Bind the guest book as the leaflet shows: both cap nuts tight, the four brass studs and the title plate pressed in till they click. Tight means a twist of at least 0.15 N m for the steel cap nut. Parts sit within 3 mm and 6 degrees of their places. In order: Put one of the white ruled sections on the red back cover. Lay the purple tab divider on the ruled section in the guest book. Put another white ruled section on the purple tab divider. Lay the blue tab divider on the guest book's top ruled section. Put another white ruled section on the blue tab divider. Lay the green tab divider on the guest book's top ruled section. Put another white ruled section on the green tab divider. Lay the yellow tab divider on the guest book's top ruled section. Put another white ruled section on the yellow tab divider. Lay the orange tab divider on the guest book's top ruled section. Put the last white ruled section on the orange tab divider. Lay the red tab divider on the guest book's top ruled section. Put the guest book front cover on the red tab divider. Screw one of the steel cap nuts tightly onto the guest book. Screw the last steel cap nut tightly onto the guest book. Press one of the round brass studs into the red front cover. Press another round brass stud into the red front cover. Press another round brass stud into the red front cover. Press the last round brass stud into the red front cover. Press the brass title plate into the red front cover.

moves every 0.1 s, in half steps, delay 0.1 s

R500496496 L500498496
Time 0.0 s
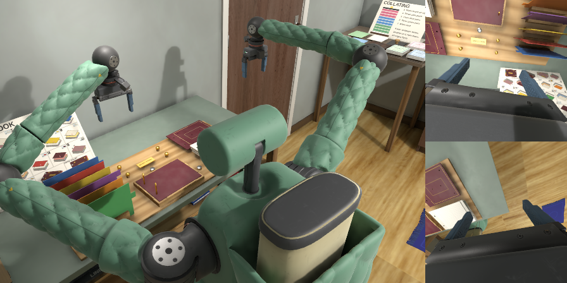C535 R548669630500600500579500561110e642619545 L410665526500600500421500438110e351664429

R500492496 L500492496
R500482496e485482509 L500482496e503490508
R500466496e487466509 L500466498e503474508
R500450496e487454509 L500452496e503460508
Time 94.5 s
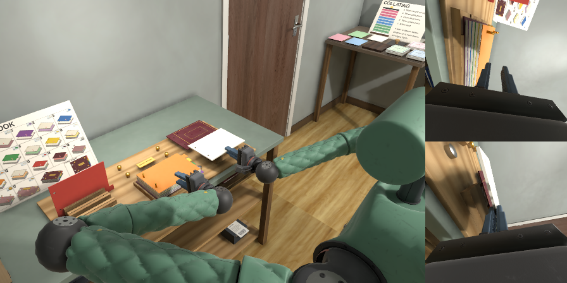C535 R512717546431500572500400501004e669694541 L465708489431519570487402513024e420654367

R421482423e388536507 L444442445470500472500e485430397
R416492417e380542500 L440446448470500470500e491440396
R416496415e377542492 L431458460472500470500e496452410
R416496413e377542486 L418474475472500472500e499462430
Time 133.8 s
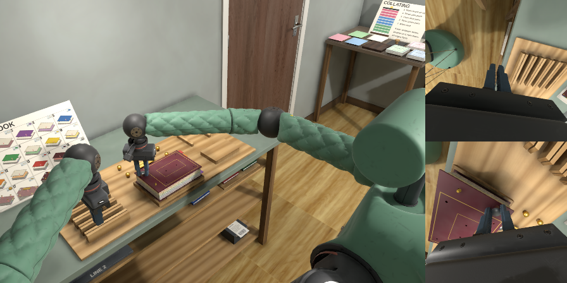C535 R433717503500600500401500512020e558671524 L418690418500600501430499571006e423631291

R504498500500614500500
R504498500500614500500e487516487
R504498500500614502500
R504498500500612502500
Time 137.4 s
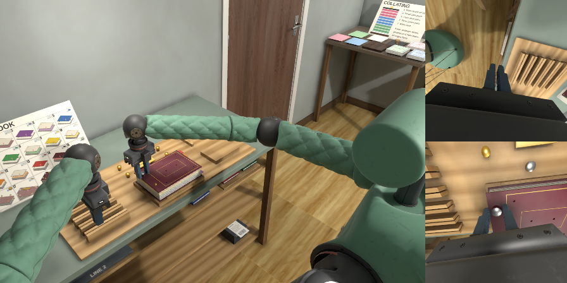C535 R433717503500600500555500584028e557679522 L419690418500600501430499571006e423631291

R504496500500386500500e490482497
R502496500500388500500
R502496502500388500500
R502496500500388500500
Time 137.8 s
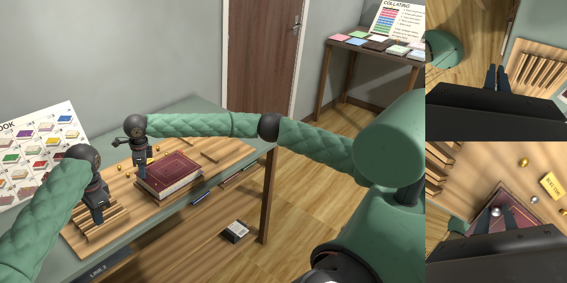C535 R433717503500600500477500597028e558675524 L419690418500600501430499571006e423631291

R504496500500386500500e486488493
R504498500500386500500
R504496500500386500500
R502496498500384500500e485490491
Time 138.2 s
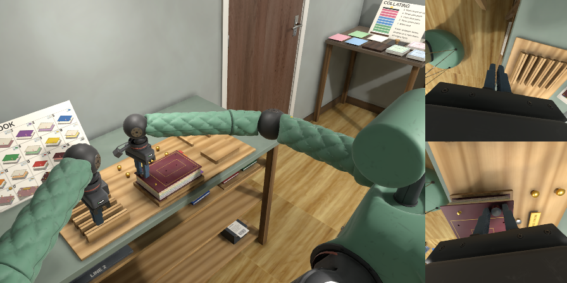C535 R433717503500600500414500551028e558672524 L419690418500600501430499571006e423631291

R502496498500386500500
R502496500500388500500
R504498500500388500500e490492493
R504496500500386502500
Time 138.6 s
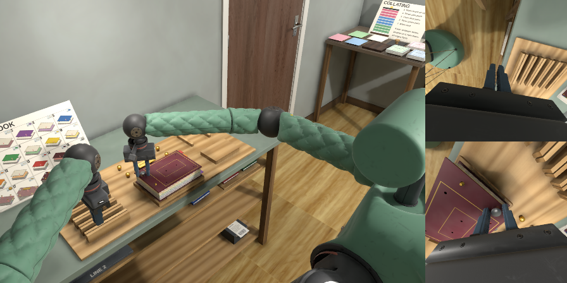C535 R433717503500600500404500472028e558670524 L419690418500600501430499571006e423631291

R504496500500388500500
R502496500500388500500
R502496500500390500500e487494491
R502496500500410502500
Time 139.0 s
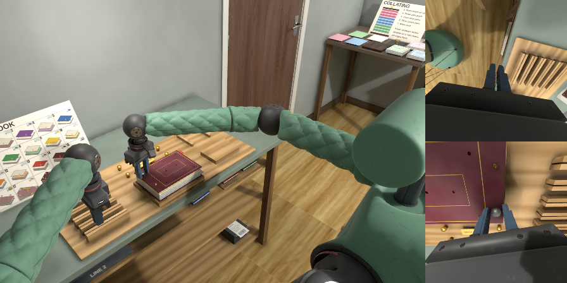C535 R433717503500600500453500412028e558668525 L419690418500600501430499571006e423631291

R502496500500436502472
R504498500500484500500
R504498500500534500500
R502496498500576500500e483508487
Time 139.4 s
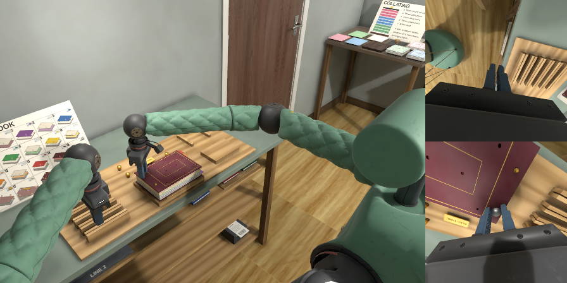C535 R433717503500600500482500402021e558667525 L419690418500600501430499571006e423631291

R502496500500602500500
R502496500500612500500
R504496500500616500500e487514489
R504498500500616502500
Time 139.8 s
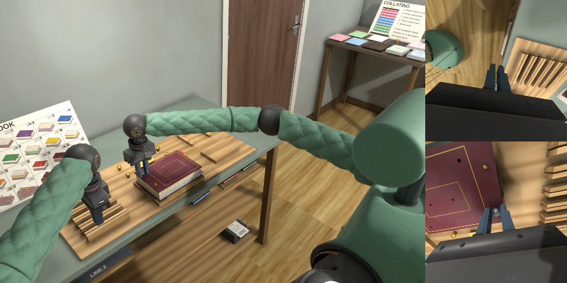C535 R433717503500600500423500437020e558668525 L419690418500600501430499571006e423631291

R504498500500612502500
R504498500500614500500e487518487
R504498500498614500500
R504498500498614500500
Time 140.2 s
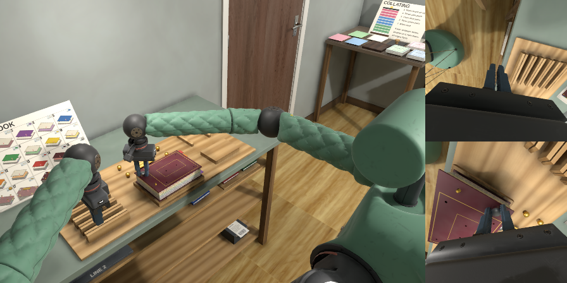C535 R433717503500600501401500512020e558670525 L419689418500600501430499571006e423631291

R504498500500612500500e485516487
R504498500500614500500
R504498500500614500500
R504498500500616500500e487516487
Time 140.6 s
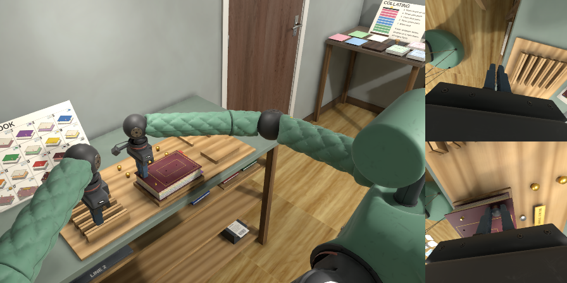C535 R433717503500600500440500580020e558673524 L419690418500600501430499571006e423631291

R504498500500612500500
R504498500500612500500
R504498500500614500500
R504498498500614502500e489522487
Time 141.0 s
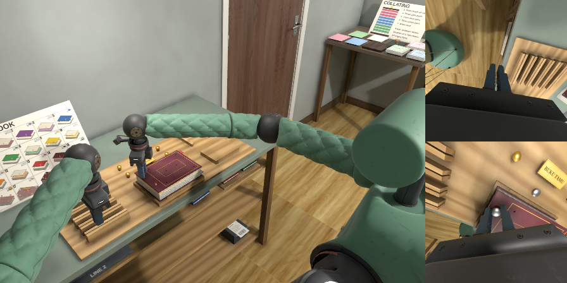C535 R433717503500600500517500599020e558676523 L419690418500600501430499571006e423631291

R504498498500612502500
R504498498500614500500
R504498498498616500500e485522483
R504498498498614500500
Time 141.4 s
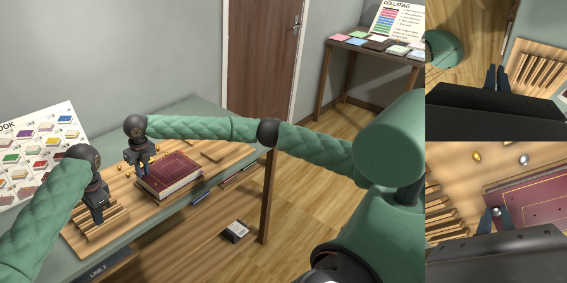C535 R433717504500600501582500557020e557680522 L419690418500600501430499571006e423631291

R504498498498616500500
R504498498500616500500e485526481
R504498498500614502500
R504498498500612502500
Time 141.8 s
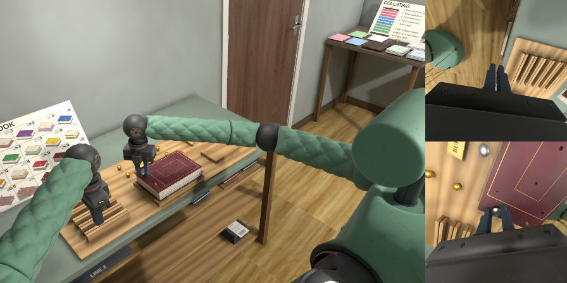C535 R433717504500600501598500479020e557684521 L419690418500600501430499571006e423631291

R502498498498608500500e483524479
R502498498498592500500
R502498498500570500500
R502498498500536500500
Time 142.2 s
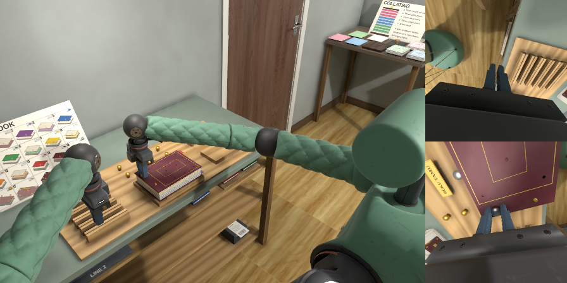C535 R433717504500600500561500421020e556689519 L419690418500600501430499571006e423631291

R502498498500514502500
hold
hold
R504498498500478500514
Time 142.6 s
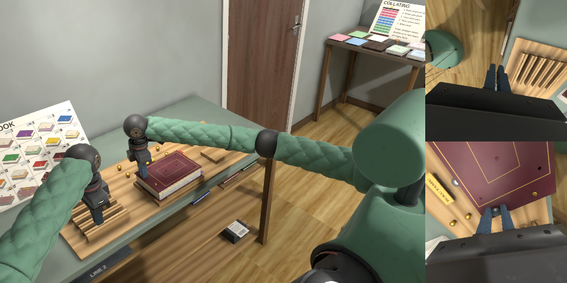C535 R433717504500600500552500415020e556690518 L419690418500600501430499571006e423631291

R502498498500450500508
R502498498500420500500e492478501
R504496500500400500500
R504496504500390500500
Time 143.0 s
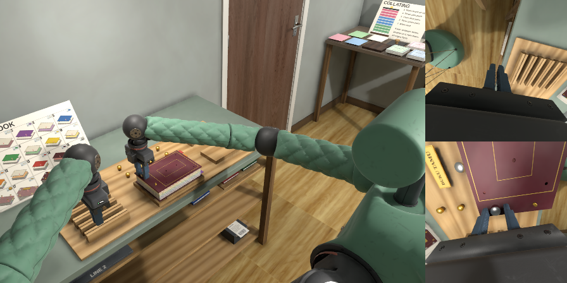C535 R432718503500600500581500442028e556688519 L418690418500600501430499571006e423631291

R504496502500386500500e492478501
R502496502500386500500
R502496498500386500500
R502496498500386500500e492478499
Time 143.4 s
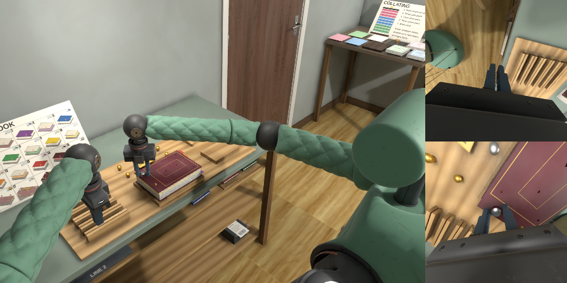C535 R433718504500600500598500519028e557683521 L419690418500600501430499571006e423631291

R504496498500386500500
R504496500500386500500
R504498500498386500500
R502496502500386500500e492482497
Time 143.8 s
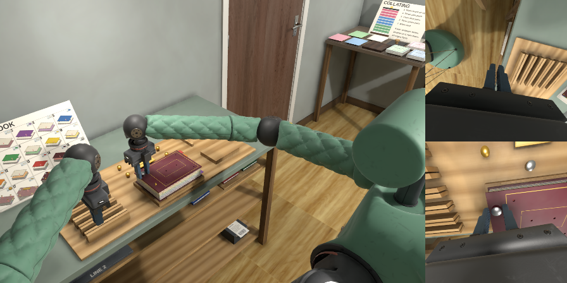C535 R433718503500600500554500584028e557679522 L419690418500600501430499571006e423631291

R502496502500388500500
R502496500500388500500
R504498500500384500500e486490493
R502496500500388500500
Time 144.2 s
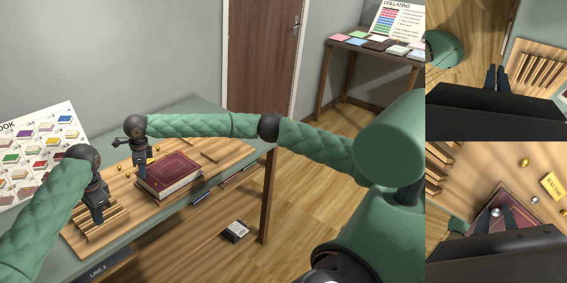C535 R433718503500600500477500597028e558676523 L419690418500600501430499571006e423631291

R504496500500388500500e486486493
R504498498500386500500
R504496500500386500500
R502496500500386500500e490488493
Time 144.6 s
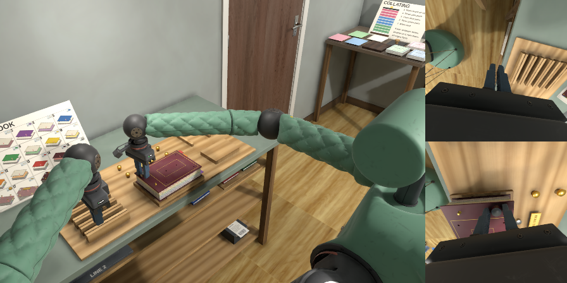C535 R433718503500600500414500551028e558672524 L419690418500600501430499571006e423631291

R502496500500386502500
R502496500500388502500
R504498498500386500500
R502496500500388500500e487492491
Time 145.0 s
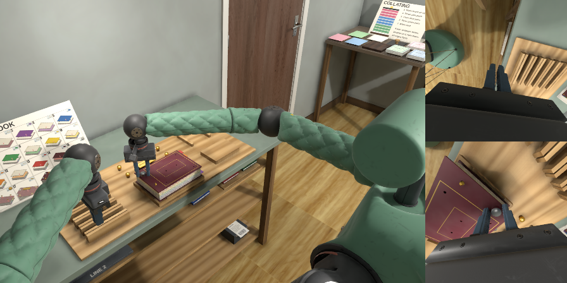C535 R433718503500600500404500472028e558670525 L419690418500600501430499571006e423631291

R502496500500388500500
R502496500500388500500
R504496498500390500500e487498491
R504496500500408502500
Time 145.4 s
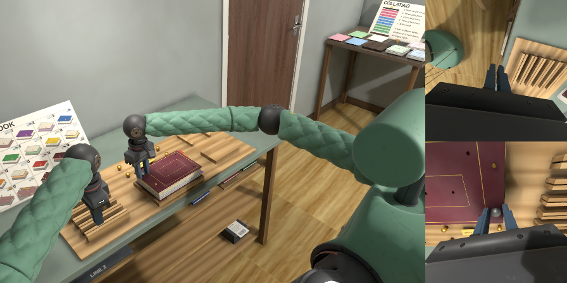C535 R433718503500600500453500412028e558668525 L419690418500600501430499571006e423631291

R504496502500436502472
R502498500500486500500
R502496498500532500500e487506489
R502498498500576500500
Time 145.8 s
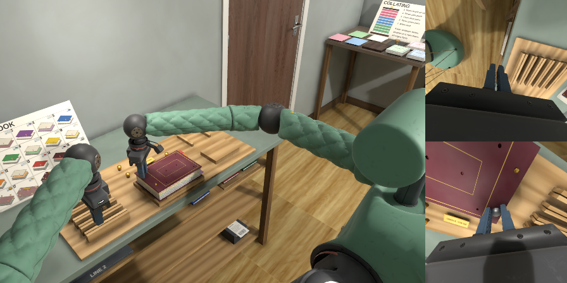C535 R433718503500600500482500402020e558667525 L419690418500600501430499571006e423631291

R502498498500600500500e485514487
R504498498500612500500
R504498500500614500500e487514489
R504498500500616500500
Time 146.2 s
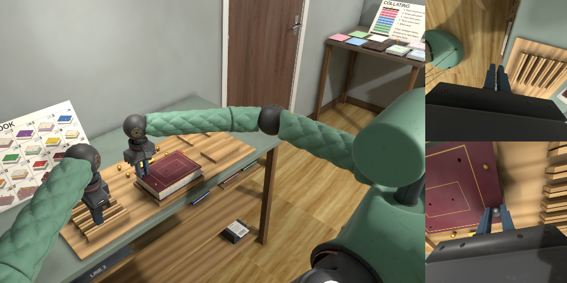C535 R433718503500600500423500436020e558668525 L419690418500600501430499571006e423631291

R502498500500614502500
R502498498500614502500e485518487
R502498498500614500500
R504498498498612500500e489514489
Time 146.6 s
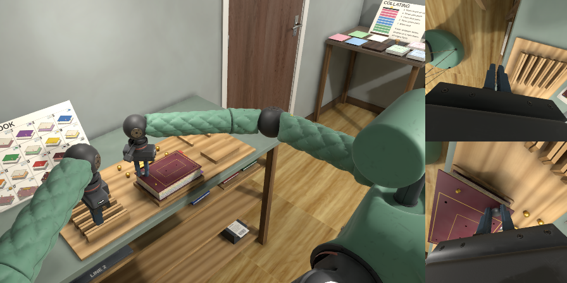C535 R433718503500600501401500512020e558670525 L419689418500600501430499571006e423631291

R504498500498612502500
R504498500500614502500
R504498500500612500500
R504498498500616500500e483518485
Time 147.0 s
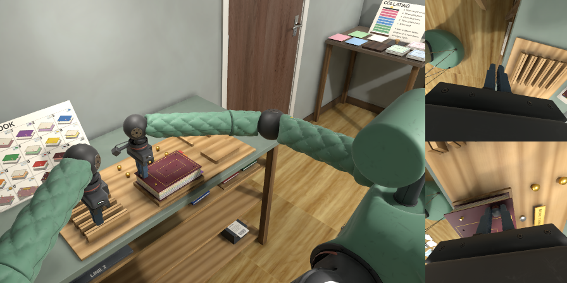C535 R433718503500600500439500579020e558673524 L418690418500600501430499571006e423631291

R504498498500614500500
R504498498498614500500
R504498498498614502500e485520487
R504498498500614502500
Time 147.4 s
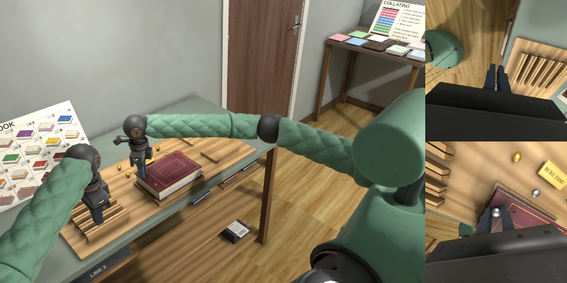C535 R433718503500600500515500599020e558676523 L419690418500600501430499571006e423631291

R504498498500614500500
R504498498498614500500
R504498498498616500500e485524483
R504498498498616500500
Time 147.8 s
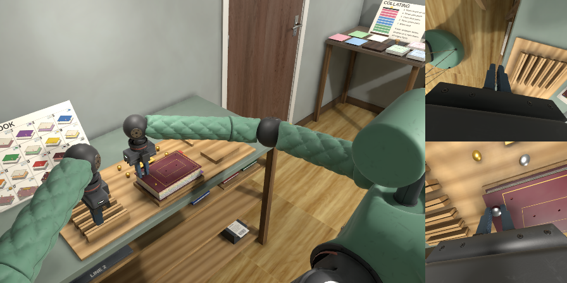C535 R433718504500600501582500558020e557680522 L419690418500600501430499571006e423631291

R504498498500612500500
R502498500500590502500e487518485
R502498500500566502500
R502498500500538500500
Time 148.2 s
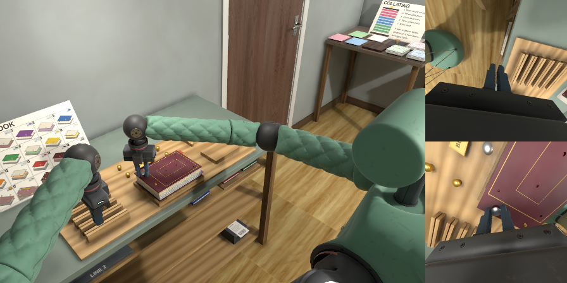C535 R433718503500600500600500491020e557684521 L419690418500600501430499571006e423631291

R504498500
hold
hold
R504498500500522500500
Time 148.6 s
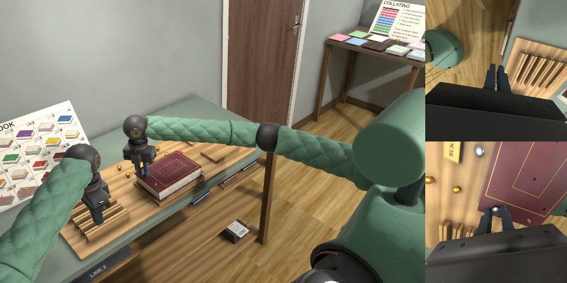C535 R433718503500600500598500480020e557685520 L418690418500600501430499571006e423631291

R504498500500548500500
R504498500500576500500e487516485
R504498500500594502500
R504498500500588502500
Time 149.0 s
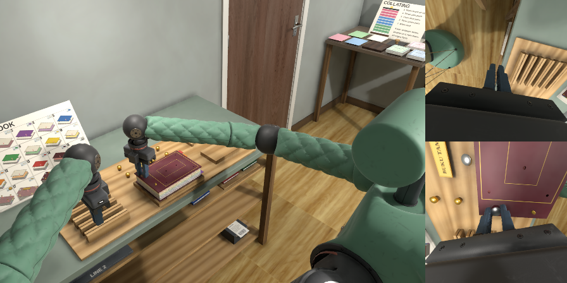C535 R433718503500600500584500446021e556686520 L419690418500600501430499571006e423631291

R504498500500568500500
R504498500500538500500
R504496498500514500500
hold
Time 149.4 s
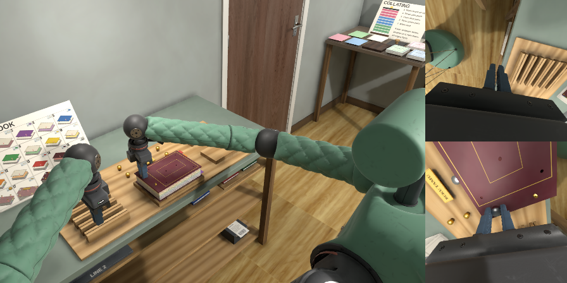C535 R433718504500600500556501417020e556690518 L419690418500600501430499571006e423631291

hold
R504496498498478500514e490488497
R504496498500454500508
R504496498500426500500
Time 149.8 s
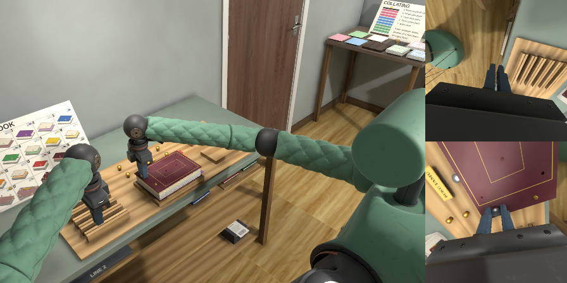C535 R433718503500600500563500422028e556689519 L419690418500600501430499571006e423631291

R502496500500404500500
R502498502500394500500e490476501
R502496502500390500500
R504496502500390500500
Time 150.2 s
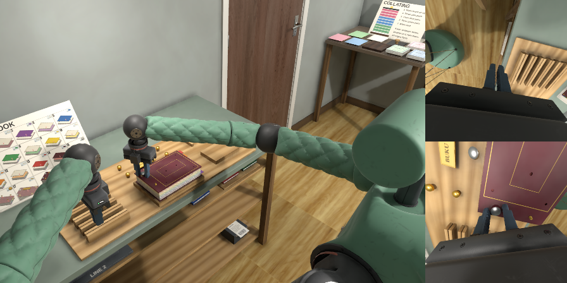C535 R433718503500600500598500479028e557685520 L419690418500600501430499571006e423631291

R502498500500392500500
R502496500500390500500e490480497
R502496500500392500500
R502498500500390500500
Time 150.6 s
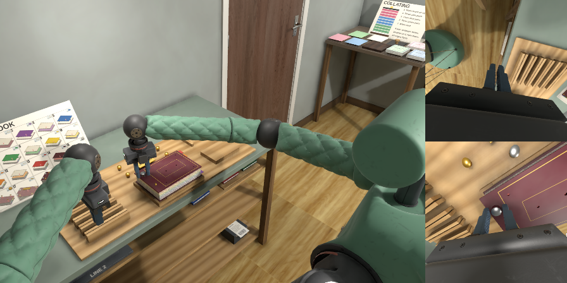C535 R433718503500600500584500554028e557681522 L419690418500600501430499571006e423631291

R504498498500392500500e490482497
R504496502500390500500
R502496502500392500500
R502498500500390500500
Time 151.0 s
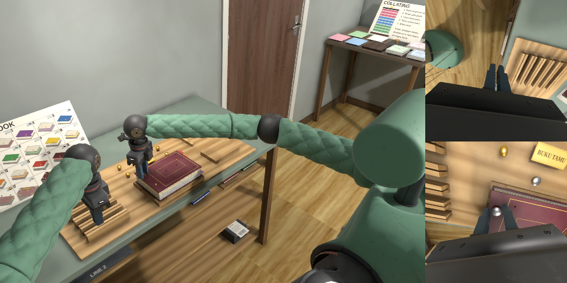C535 R433718503500600500523500597028e558677523 L419690418500600501430499571006e423631291

R502496500500390500500e488488493
R504496500500390500500
R504496500500390500500
R504498500500392500500e488488493
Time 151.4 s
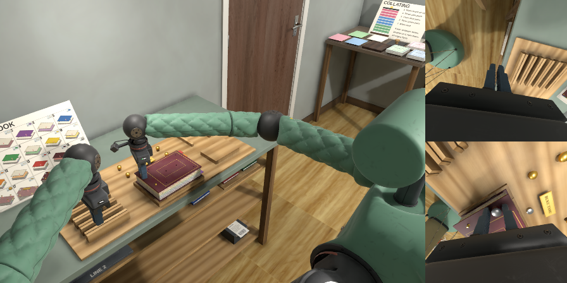C535 R433718503500600500448500585028e558674524 L419690418500600501430499571006e423631291

R504498500500390500500
R504496500500392500500
R502496500500396502500e488494493
R502496500500410502500
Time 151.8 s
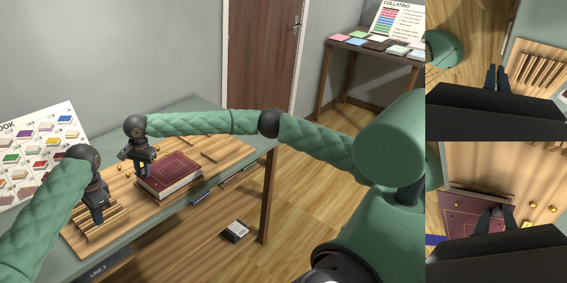C535 R433718503500600500403500525028e558671524 L419690418500600501430499571006e423631291

R502496500500438500472
R504498498500486500500
R502498500500530500500
R504498500500570500500e487510489
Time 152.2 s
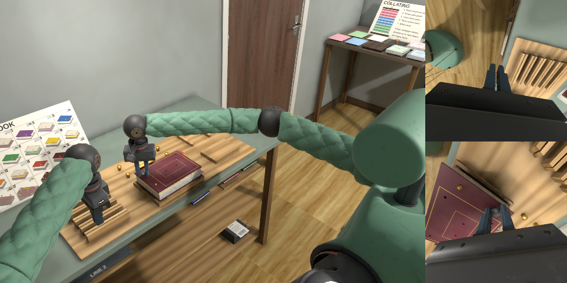C535 R433718503500600500400500494020e558670525 L419690418500600501430499571006e423631291

R504498500500596500500
R504498500500606500500
R504498500500608500500e485518487
R504498500500610500500
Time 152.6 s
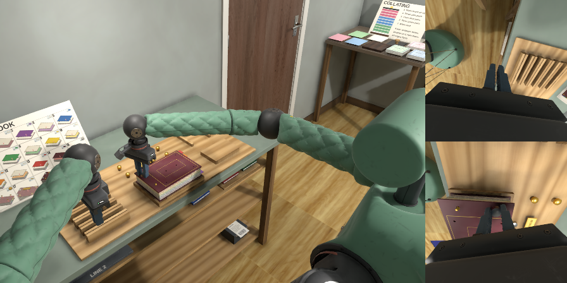C535 R433718503500600500417500556021e558672524 L418690418500600501430499571006e423631291

R504498498500608500500
R502498498500608500500e485518485
R502498498500608500500
R504498498500608500500
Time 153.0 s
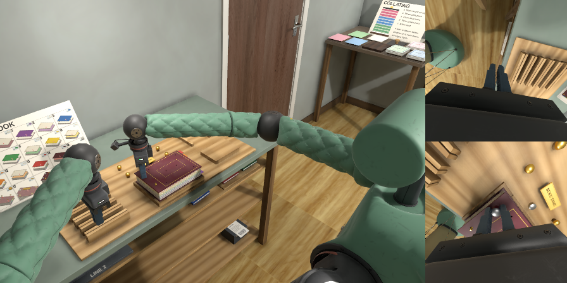C535 R433718504500600500479500598021e558674524 L419690418500600501430499571006e423631291

R504498498500604502500e485518487
R504498498500588502500
R502498498498564500500
R502498498498536500500
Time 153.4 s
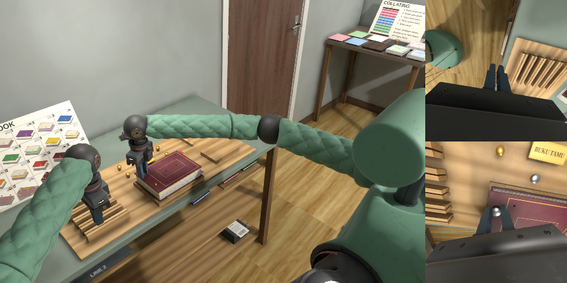C535 R433718503500600501543500590020e558677523 L419690418500600501430499571006e423631291

hold
hold
hold
R502498498500522500500
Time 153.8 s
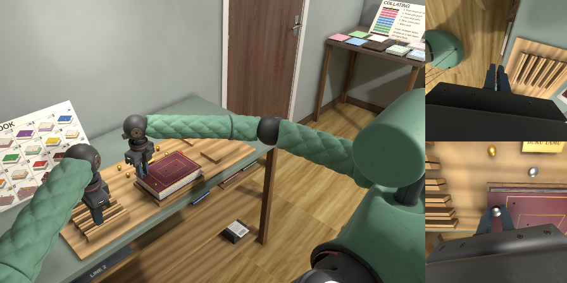C535 R433718503500600500552500585020e557678523 L419690418500600501430499571006e423631291

R502498498500548500500
R502498498500578502500e485514487
R502498500500594502500
R502498500498588502500
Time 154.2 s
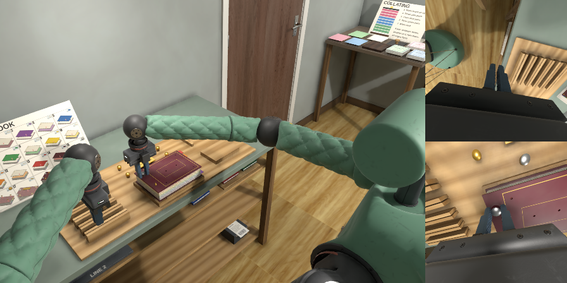C535 R433718503500600501581500559021e557679522 L419690418500600501430499571006e423631291

R502498500498566500500
R504498500500538500500
hold
hold
